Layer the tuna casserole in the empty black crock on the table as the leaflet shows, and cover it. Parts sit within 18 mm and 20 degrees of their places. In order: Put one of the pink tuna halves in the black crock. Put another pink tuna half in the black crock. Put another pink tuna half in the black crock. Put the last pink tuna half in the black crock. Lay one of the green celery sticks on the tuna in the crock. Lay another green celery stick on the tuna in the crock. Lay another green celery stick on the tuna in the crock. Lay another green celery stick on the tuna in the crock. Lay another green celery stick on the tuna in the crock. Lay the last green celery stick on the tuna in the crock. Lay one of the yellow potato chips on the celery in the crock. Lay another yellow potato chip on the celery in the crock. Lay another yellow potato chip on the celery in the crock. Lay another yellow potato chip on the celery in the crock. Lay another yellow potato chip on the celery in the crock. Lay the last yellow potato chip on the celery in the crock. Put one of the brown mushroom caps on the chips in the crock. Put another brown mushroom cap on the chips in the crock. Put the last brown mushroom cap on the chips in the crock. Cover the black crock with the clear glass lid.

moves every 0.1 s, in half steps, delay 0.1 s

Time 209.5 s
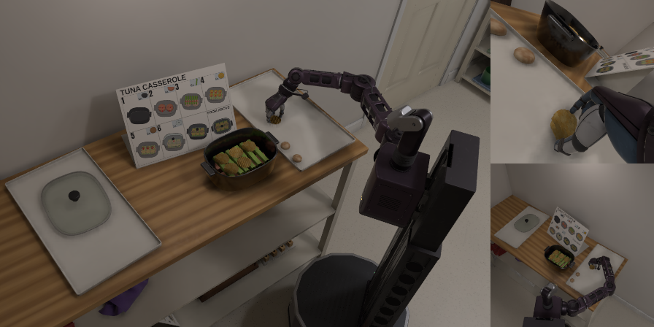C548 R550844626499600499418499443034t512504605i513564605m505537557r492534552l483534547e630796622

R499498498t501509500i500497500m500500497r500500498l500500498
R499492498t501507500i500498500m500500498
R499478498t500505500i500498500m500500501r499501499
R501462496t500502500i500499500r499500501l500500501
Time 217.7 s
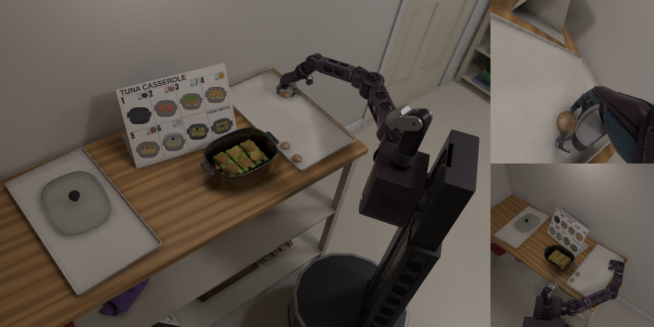C548 R564844667501600500401501517033t513508605i513570605m505537563r492534555l482533550e639794624

hold
Rt500504500i500495500
Rt500504500i500496500
Rt500504500i500496500
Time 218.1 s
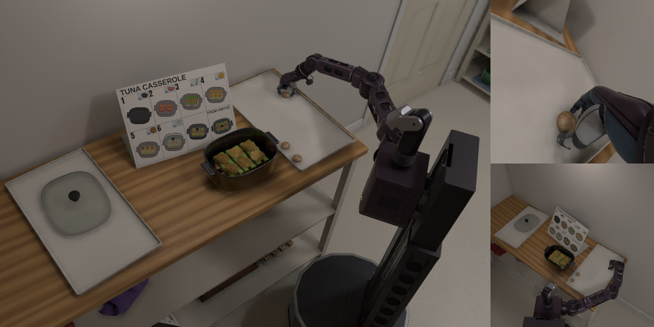C548 R564844667501600500401501517022t513515605i513562605m505537563r492534555l482533550e639794624

Rt500504500i500496500
Rt500504500i500496500
Rt500503500i500498500m500500499
Rt500506499i500495499m500500497r500500498l500500498
Ri501495499
Rt501507499i501493499m500500497r500500497
Rm500500497l501500498
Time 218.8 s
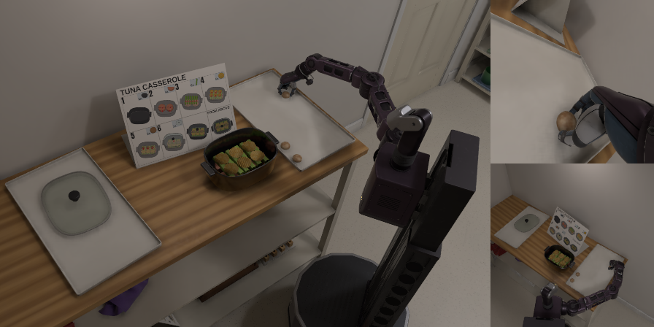C548 R564844667501600500401501517019t513517605i513560605m505537560r492534553l482533548e639794624

Rt500506499r500500498
Rm500500497r500500498l500500498
hold
hold
Rr500501499l500501499
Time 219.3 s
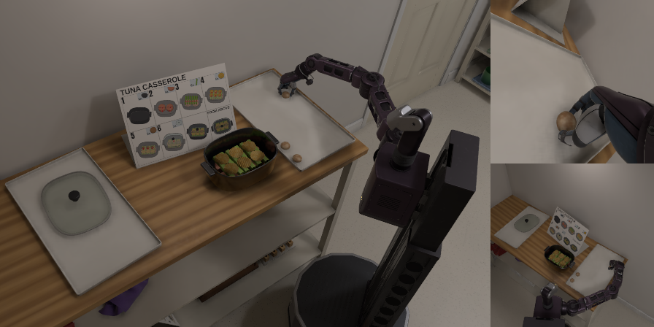C548 R564844667501600500401501517018t512517605i513560605m505537556r492534550l482534546e639794624

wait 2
R501490498
R501480498
R501464496
R498452492500498500500
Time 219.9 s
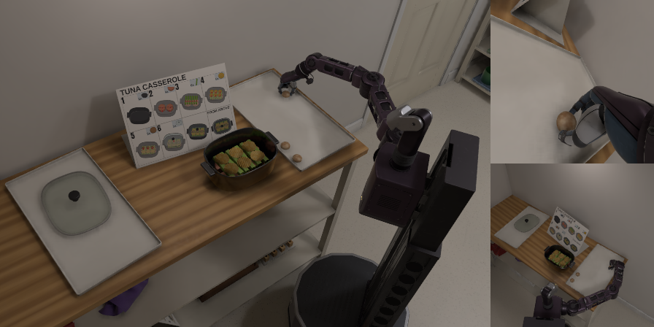C548 R564841667501600500401501517018t512517605i513560605m505537556r492535550l482534545e640792624

R488434474500494500500
R475424453500488500500
R462432428500484500500
R452452410500482500500e493474496
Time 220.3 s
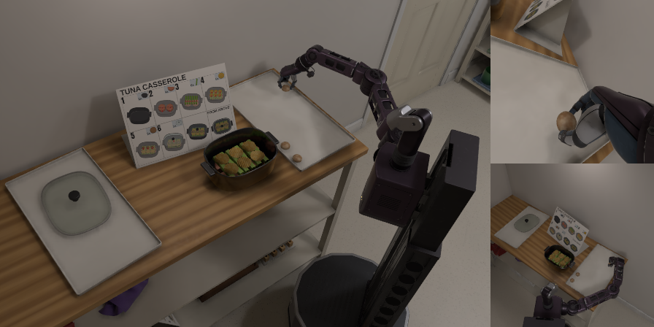C548 R560827658500600500400500510018t512517605i513560605m505537556r492535550l482534545e639788623

R447468399500482500500
R446474395500482500500
R446478395500480500500t501506499
R444480396498478501500
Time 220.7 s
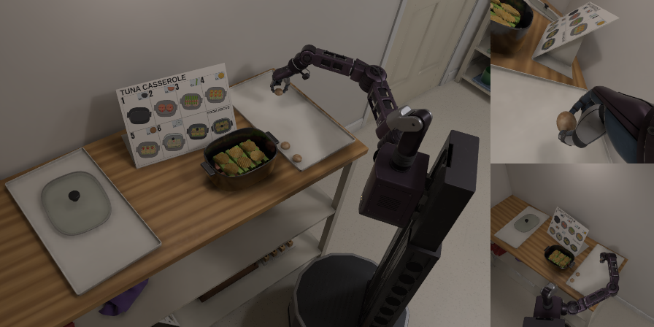C548 R551822640501600501400501498018t512517605i513560605m505537556r492535550l482534545e636784622

R443482394498478501500
R443484394500478500500e452480487
R446484395500478500500
R445484393500478500500
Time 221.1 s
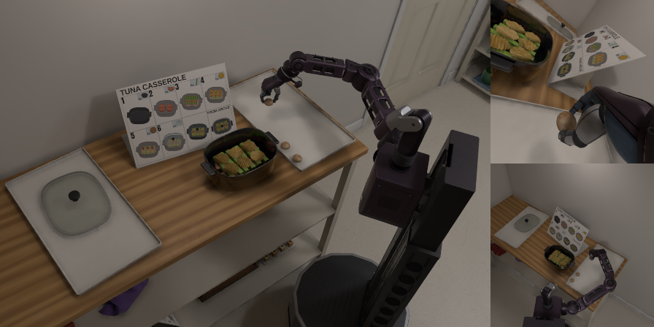C548 R539819619501600501401501483018t513518605i513560605m505537556r492535550l482534545e626781620

R446488395498478501500
R444488396498478501500
R444490396500478500500e436486467
R443490394500478500500e434484461
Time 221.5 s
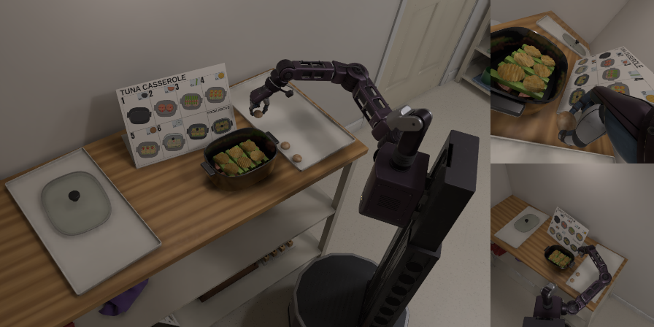C548 R528816598501600500405501468018t513518605i513560605m505537556r492535550l482534545e613778614

R445492393501478502500e429488457
R446492395501480502500e429494452
R445494393501482502500e429496446
R445496393498482501500e427500438
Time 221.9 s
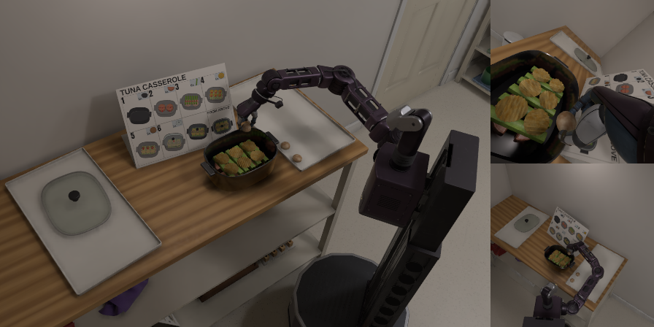C548 R515815574501600501412501453018t513518605i513560605m505537556r492535550l482534545e598776604

R446498395498482501500e430504433
R448502403501484502500e438504431
R459512420501488502500
R472518442501492502500
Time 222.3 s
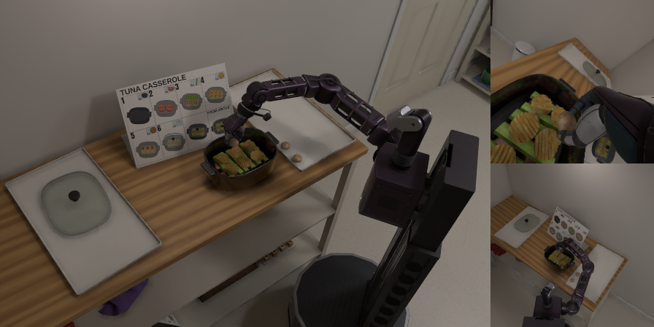C548 R506815556501600500417501444018t513518605i513560605m505537556r492535550l482534545e585777590

R484514469500496500500
hold
hold
R501498498501500502500
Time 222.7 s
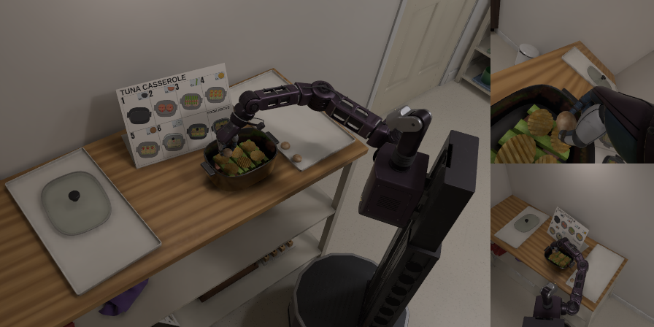C548 R503818551501600500419501441018t513518605i513560605m505537556r492535550l482534545e583779587

R501498498
hold
R501512498
R501536498
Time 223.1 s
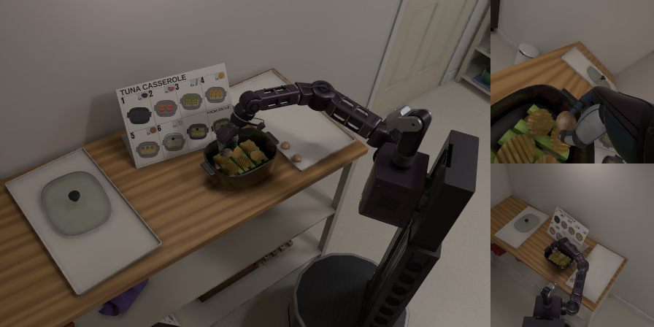C548 R503818551500600500419500441018t513518605i513560605m505537556r492535550l482534545e583779587

R502550499
R502544499
R503534497
R503524495
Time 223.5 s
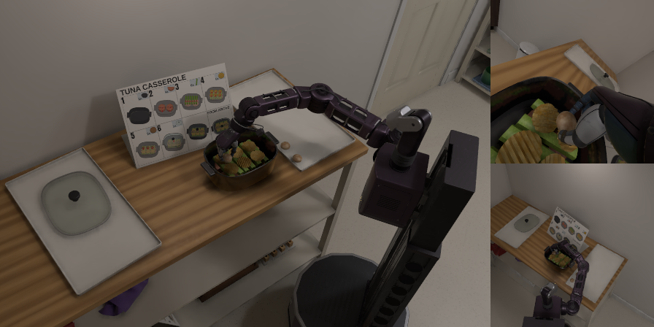C548 R503827551500600500419500441018t513518605i513560605m505537556r492535550l482534545e583784589

R501516498t501503500i500497500
Rt499500500i500499500
Rt500498500i500502500
Rt500496500i500504500
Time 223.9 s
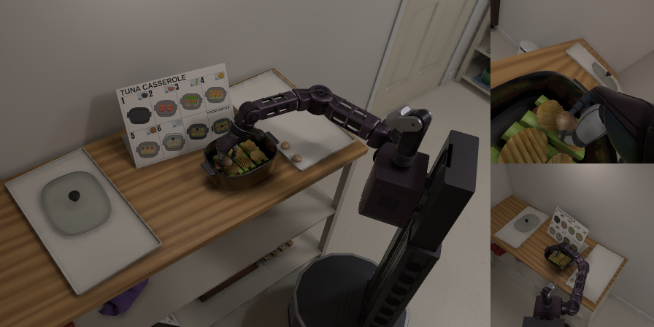C548 R503830551500600500419500441020t513516605i513561606m505537556r492535550l482534545e583785589

Rt500494500i500507500m500500502r500500501l500500501
Rm500500504r500499503
Rt500497500m500500505r500499504
Rm500500504r500500504l500500501
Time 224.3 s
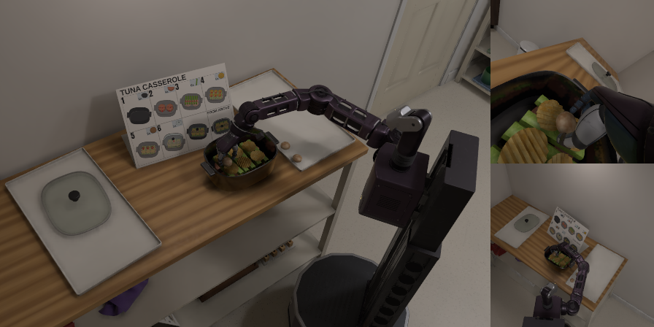C548 R503829551500600500419500441028t513511605i513567606m505537559r492534552l482534546e583785589

Rr500500502l500500501
Rr500500502l500500501
Rm500500501l500500501
Rl501499503
hold
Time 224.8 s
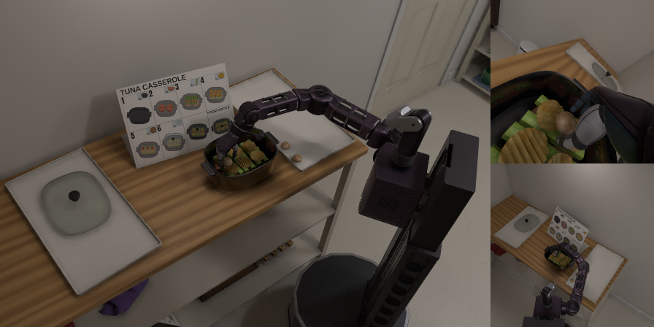C548 R503829551500600500419500441029t513511605i513568606m505537562r492534556l482533549e583785589

hold
R501476498
R506452498500496500500t500497500i500503500e501474498
R521432502503486503500e513460509
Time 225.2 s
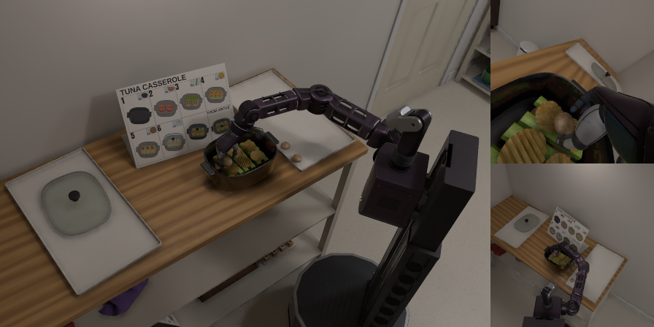C548 R503825551500600500420500441029t513510605i513568606m505537562r492534556l482533550e583783589

R542430508506474505500
R570452519506464507500t500499500
R592480527506458507500
R603500530509454508500
